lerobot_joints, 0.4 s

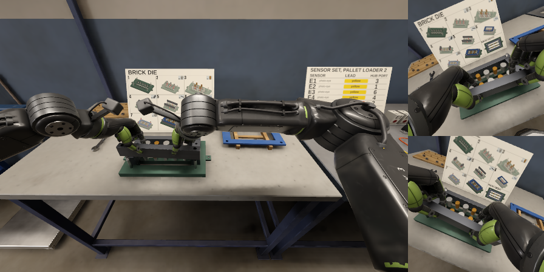R joints 101 15 -85 109 64 -80 103, 447 93 123, -2 34 -94, 100 0 -2, 6, tips 16 33 124, 15 63 125, 7 45 63, -10 43 56, -22 42 51. L joints 98 69 -82 124 79 -67 65, 454 205 123, 0 -34 -94, -100 0 0, 7, tips 15 -32 124, 16 -62 125, 7 -45 63, -10 -43 56, -22 -42 51. Torso joints 311. Base. Camera 110 2 442, 78 0 -62, 0 -100 0
{"right_j1.pos": 100.6, "right_j2.pos": 15.0, "right_j3.pos": -84.6, "right_j4.pos": 108.7, "right_j5.pos": 63.9, "right_j6.pos": -80.3, "right_j7.pos": 103.4, "right_grip.pos": 6, "right_thumb_x.pos": 16.3, "right_thumb_y.pos": 33.0, "right_thumb_z.pos": 123.5, "right_index_x.pos": 15.3, "right_index_y.pos": 63.0, "right_index_z.pos": 125.0, "right_middle_x.pos": 6.7, "right_middle_y.pos": 44.8, "right_middle_z.pos": 63.0, "right_ring_x.pos": -10.3, "right_ring_y.pos": 42.8, "right_ring_z.pos": 55.7, "right_little_x.pos": -22.2, "right_little_y.pos": 42.0, "right_little_z.pos": 50.7, "left_j1.pos": 98.3, "left_j2.pos": 69.2, "left_j3.pos": -81.7, "left_j4.pos": 123.9, "left_j5.pos": 78.8, "left_j6.pos": -66.6, "left_j7.pos": 65.2, "left_grip.pos": 7, "left_thumb_x.pos": 15.4, "left_thumb_y.pos": -31.5, "left_thumb_z.pos": 124.3, "left_index_x.pos": 15.9, "left_index_y.pos": -61.5, "left_index_z.pos": 125.3, "left_middle_x.pos": 6.9, "left_middle_y.pos": -44.7, "left_middle_z.pos": 63.0, "left_ring_x.pos": -10.3, "left_ring_y.pos": -42.8, "left_ring_z.pos": 56.0, "left_little_x.pos": -22.0, "left_little_y.pos": -42.0, "left_little_z.pos": 50.9, "t1.pos": 311.0, "forward.pos": 0.0, "left.pos": 0.0, "turn_left.pos": 0.0}

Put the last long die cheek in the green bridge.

{"right_j1.pos": 100.1, "right_j2.pos": 15.6, "right_j3.pos": -84.9, "right_j4.pos": 108.7, "right_j5.pos": 63.2, "right_j6.pos": -78.7, "right_j7.pos": 100.4, "right_grip.pos": 0, "right_thumb_x.pos": 18.0, "right_thumb_y.pos": 68.4, "right_thumb_z.pos": 104.8, "right_index_x.pos": 22.3, "right_index_y.pos": 27.4, "right_index_z.pos": 105.7, "right_middle_x.pos": 6.7, "right_middle_y.pos": 44.8, "right_middle_z.pos": 62.9, "right_ring_x.pos": -10.7, "right_ring_y.pos": 42.2, "right_ring_z.pos": 56.2, "right_little_x.pos": -21.8, "right_little_y.pos": 42.1, "right_little_z.pos": 50.8, "left_j1.pos": 98.1, "left_j2.pos": 69.8, "left_j3.pos": -81.8, "left_j4.pos": 125.9, "left_j5.pos": 75.8, "left_j6.pos": -67.1, "left_j7.pos": 69.3, "left_grip.pos": 0, "left_thumb_x.pos": 23.2, "left_thumb_y.pos": -70.7, "left_thumb_z.pos": 104.2, "left_index_x.pos": 23.3, "left_index_y.pos": -24.8, "left_index_z.pos": 104.3, "left_middle_x.pos": 6.9, "left_middle_y.pos": -44.8, "left_middle_z.pos": 63.1, "left_ring_x.pos": -10.6, "left_ring_y.pos": -42.3, "left_ring_z.pos": 56.0, "left_little_x.pos": -21.6, "left_little_y.pos": -42.0, "left_little_z.pos": 50.8, "t1.pos": 311.3, "forward.pos": 0.0, "left.pos": -0.1, "turn_left.pos": 0.0}
